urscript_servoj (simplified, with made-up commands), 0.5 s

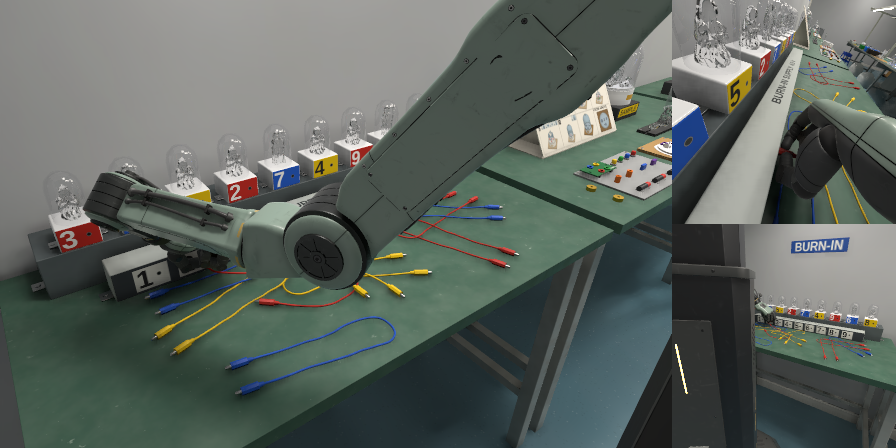R joints 0 30 61 -40 -100 129, 657 -158 25, 26 -20 -94, -61 -79 0, 0, tips 19 44 128, 25 67 131, 8 54 75, -14 52 67. Torso joints 680. Base. Camera 137 427 554, 34 -79 -51, -92 -39 0
servoj([0.0072, 0.5286, 1.0658, -0.7047, -1.7465, 2.2583])
rq_move(255)
set_thumb([0.019, 0.044, 0.128])
set_index([0.025, 0.067, 0.131])
set_middle([0.008, 0.054, 0.075])
set_ring([-0.014, 0.052, 0.067])
set_torso([0.680])
set_base([0.000, 0.000, 0.0000])

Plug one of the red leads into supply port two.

servoj([0.0148, 0.5589, 1.0174, -0.7012, -1.7306, 2.2661])
set_thumb([0.026, 0.066, 0.115])
set_index([0.029, 0.044, 0.115])
set_base([0.000, 0.000, -0.0004])
